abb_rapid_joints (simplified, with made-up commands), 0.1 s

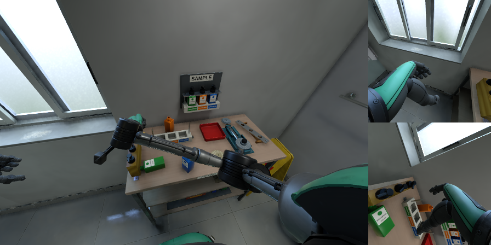R joints 47 7 -60 104 -5 -95 26, 499 36 219, 33 -37 -87, 90 42 16, 96, tips 15 -12 123, 23 106 124, 6 106 125, -9 40 66, -21 39 59. L joints 29 120 -52 128 47 -14 110, 417 396 253, 34 -47 -82, -82 -57 -1, 64, tips 15 -7 125, 21 -86 125, 4 -86 126, -13 -87 121, -27 -86 109. Torso joints 334. Base. Camera 102 -24 600, 72 -22 -65, -28 -96 1
T_ROB_R: MoveAbsJ [46.7,7.4,-59.8,103.5,-5.5,-94.9,25.9], v10, fine, tool0;
T_ROB_R: g_MoveTo 96.0;
T_ROB_R: Set_thumb [15.1,-12.3,123.0];
T_ROB_R: Set_index [23.3,105.6,124.3];
T_ROB_R: Set_middle [5.9,106.3,125.3];
T_ROB_R: Set_ring [-9.5,40.3,66.2];
T_ROB_R: Set_little [-21.2,38.9,59.4];
T_ROB_L: MoveAbsJ [28.6,119.9,-51.7,128.5,47.0,-13.6,110.0], v10, fine, tool0;
T_ROB_L: g_MoveTo 63.9;
T_ROB_L: Set_thumb [15.3,-7.3,124.7];
T_ROB_L: Set_index [21.3,-85.8,125.2];
T_ROB_L: Set_middle [3.8,-86.4,125.5];
T_ROB_L: Set_ring [-12.5,-87.0,121.5];
T_ROB_L: Set_little [-27.5,-86.4,109.1];
Set_torso [334.4];
Set_base [0.0,0.0,0.0];

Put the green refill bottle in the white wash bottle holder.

T_ROB_R: MoveAbsJ [49.7,6.3,-62.2,101.3,1.2,-98.2,38.3], v150, fine, tool0;
T_ROB_R: Set_thumb [14.9,-12.0,123.1];
T_ROB_R: Set_index [23.1,105.6,124.2];
T_ROB_R: Set_little [-20.6,38.9,59.3];
T_ROB_L: g_MoveTo 63.7;
T_ROB_L: Set_index [21.3,-86.0,125.2];
T_ROB_L: Set_middle [3.9,-85.9,125.5];
T_ROB_L: Set_ring [-12.5,-87.2,121.5];
T_ROB_L: Set_little [-27.4,-86.4,109.1];
